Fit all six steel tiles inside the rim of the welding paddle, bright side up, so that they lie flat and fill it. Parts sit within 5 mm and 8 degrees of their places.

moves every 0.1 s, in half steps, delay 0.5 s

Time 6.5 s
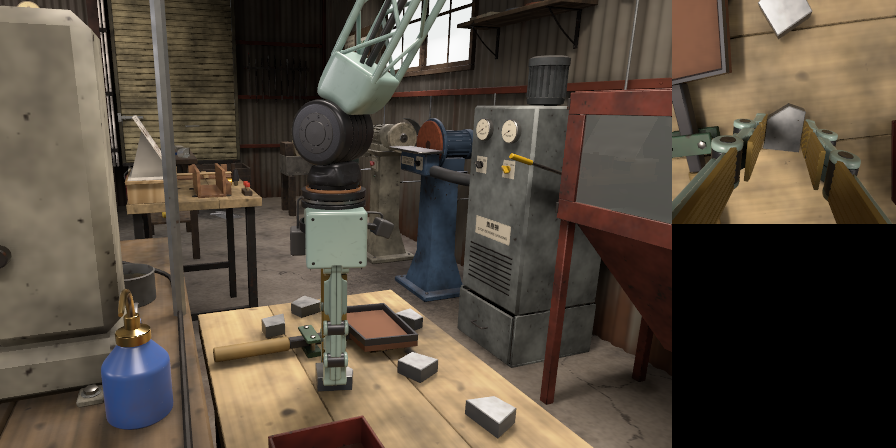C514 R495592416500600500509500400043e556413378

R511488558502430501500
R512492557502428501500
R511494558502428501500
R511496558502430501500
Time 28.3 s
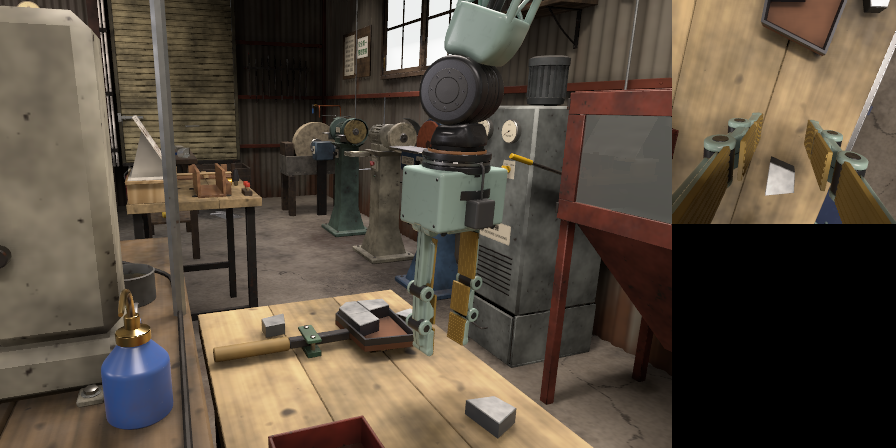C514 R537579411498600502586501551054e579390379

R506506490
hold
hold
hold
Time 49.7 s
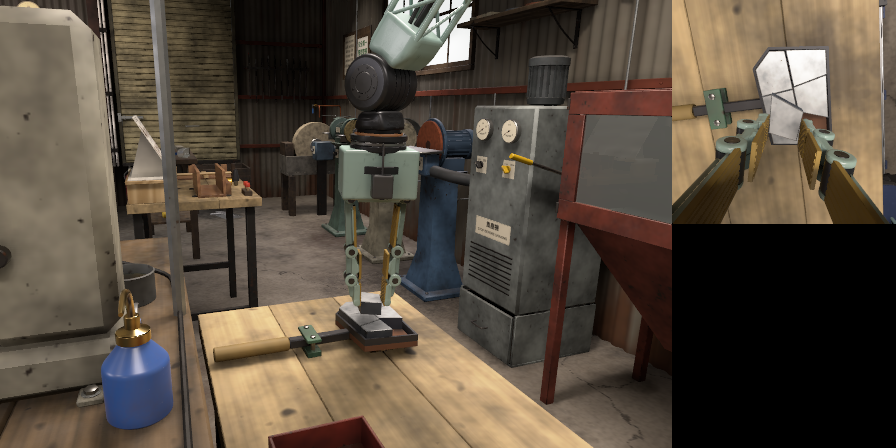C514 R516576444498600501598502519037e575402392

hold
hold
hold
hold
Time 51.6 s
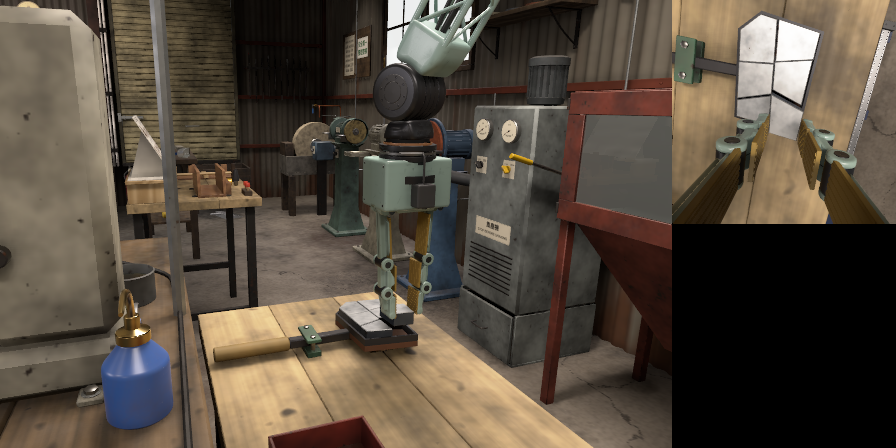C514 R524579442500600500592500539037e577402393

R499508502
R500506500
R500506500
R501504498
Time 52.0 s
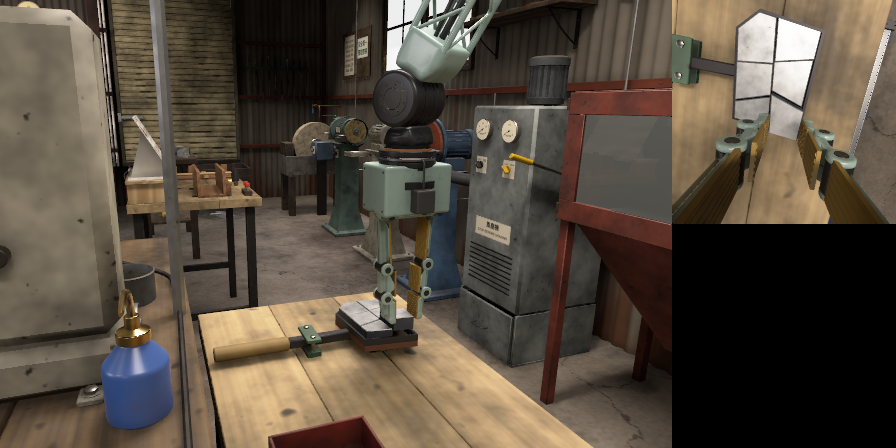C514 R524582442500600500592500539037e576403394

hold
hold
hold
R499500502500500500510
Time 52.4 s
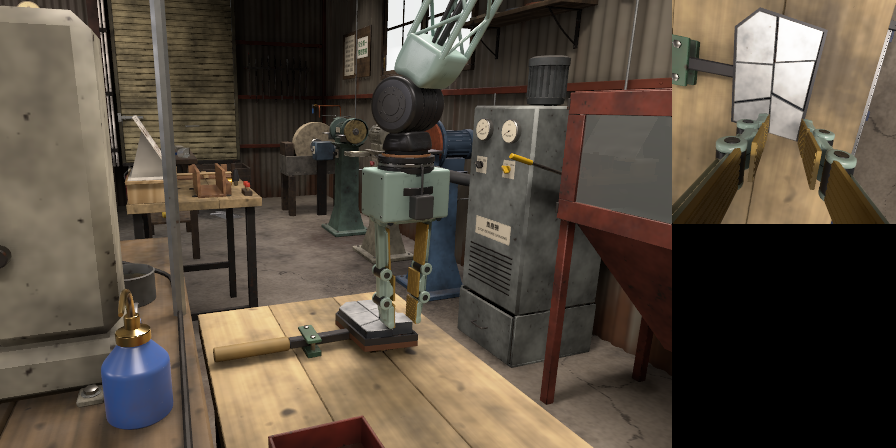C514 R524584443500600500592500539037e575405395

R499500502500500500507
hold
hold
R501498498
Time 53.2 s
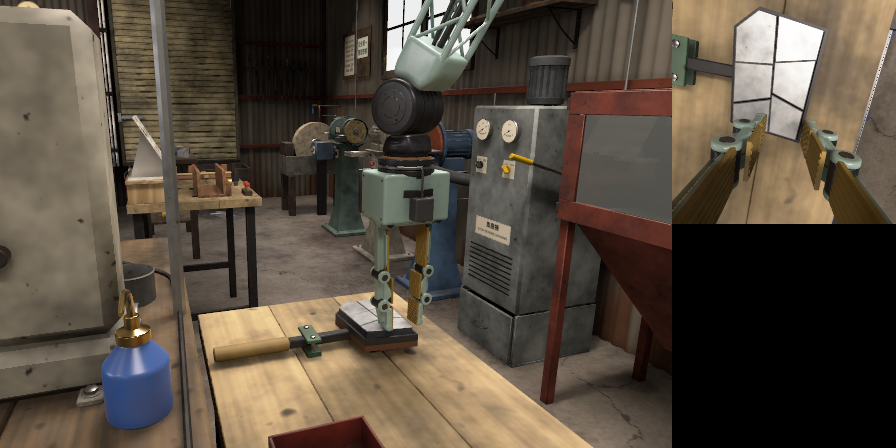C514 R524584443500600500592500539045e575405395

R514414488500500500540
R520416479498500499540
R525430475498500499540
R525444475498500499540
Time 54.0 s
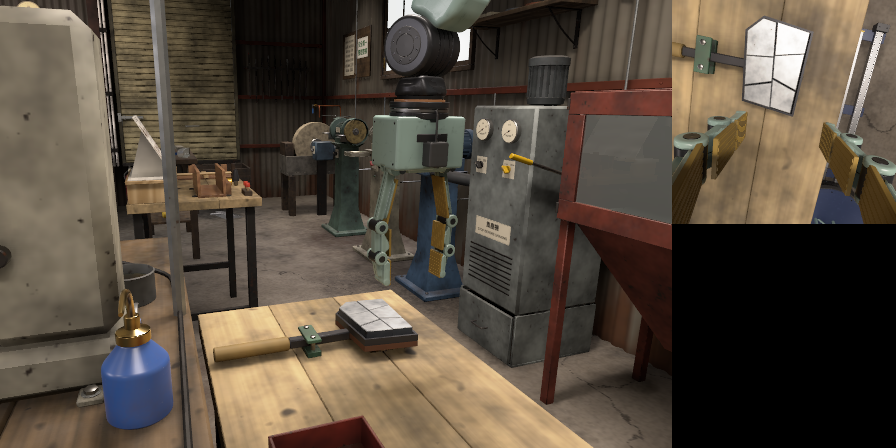C514 R528559438499600501592501539105e587387384

hold
hold
hold
hold
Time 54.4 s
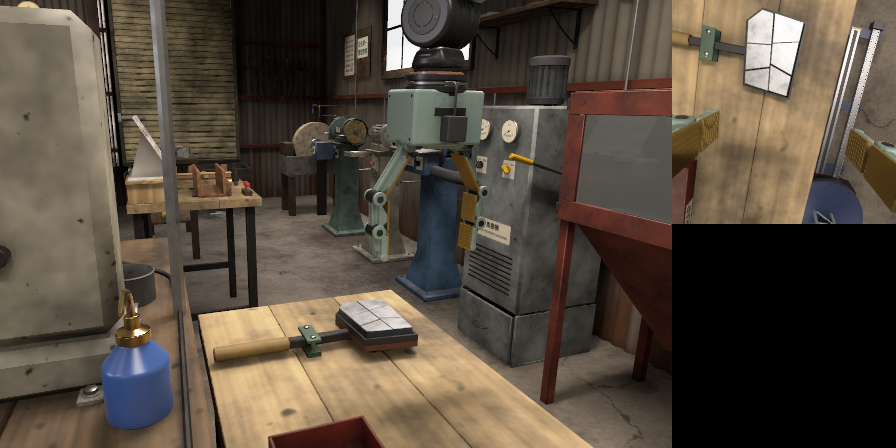C514 R532553435499600501592500539162e591381380

hold
hold
hold
hold
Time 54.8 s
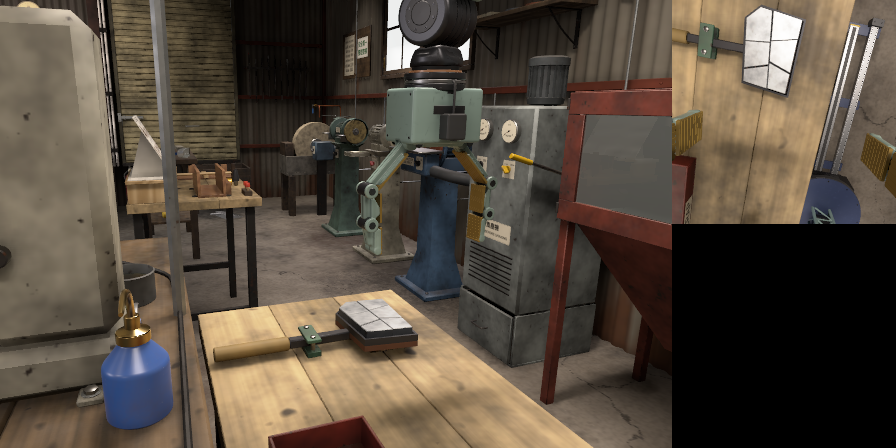C514 R532553435500600500592500539176e591382380

hold
hold
hold
hold
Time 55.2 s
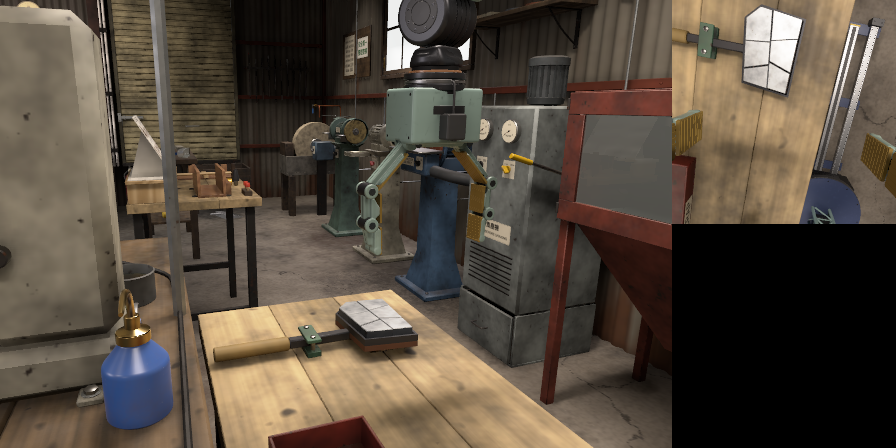C514 R532553435500600500592500539176e591382380

hold
hold
hold
hold
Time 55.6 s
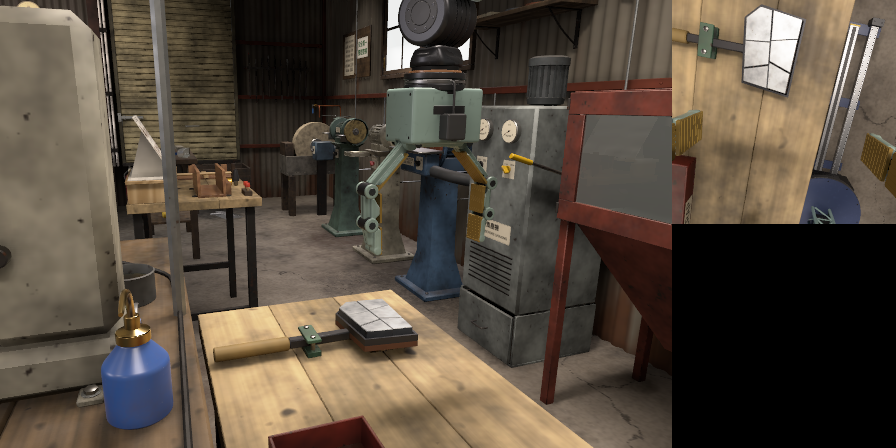C514 R532553435500600500592500539176e591382380

done
